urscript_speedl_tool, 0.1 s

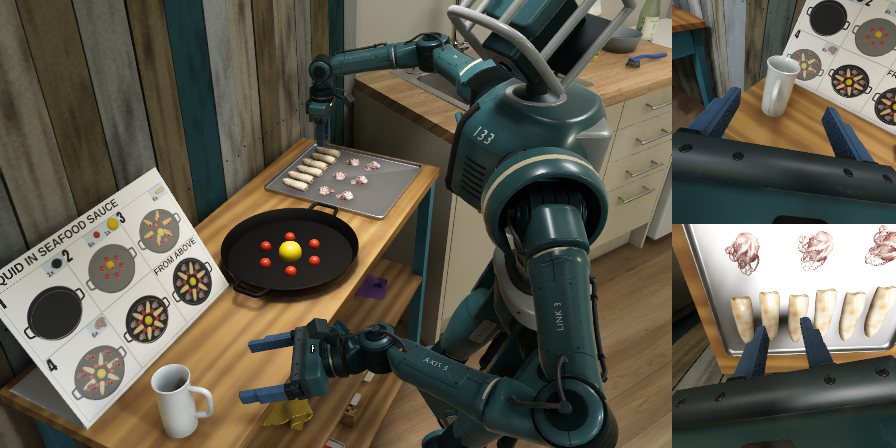R -42 781 1580, 1 100 -1, -27 -1 -96, 37. L -138 736 669, -97 25 2, 2 -1 100, 94. Base. Camera 871, 0 56 83, 100 1 0

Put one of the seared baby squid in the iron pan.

speedl(in_tool([-0.056, -0.182, 0.048, 0.01, 0.00, 0.33]), a=5) # right
rq_move(169) # right
speedl(in_tool([0.000, 0.000, 0.000, 0.00, 0.00, 0.00]), a=5) # left
rq_move(37) # left
set_base([0.000, 0.000, 0.00])
